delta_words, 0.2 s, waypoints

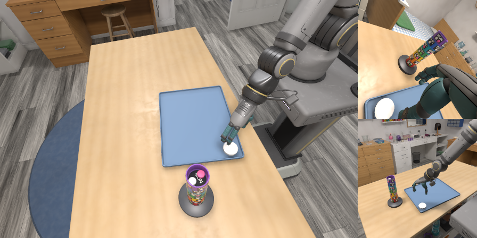R 140 467 280, -1 100 1, -75 0 -66, 64, tips 12 1 104, 20 78 105, 5 78 105. Base. Camera 606, -5 81 59, 100 6 0

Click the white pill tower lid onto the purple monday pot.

R right 6 down 38 away 4 tipaway 0 open 1t500500500i500500500m500500500 B500500500
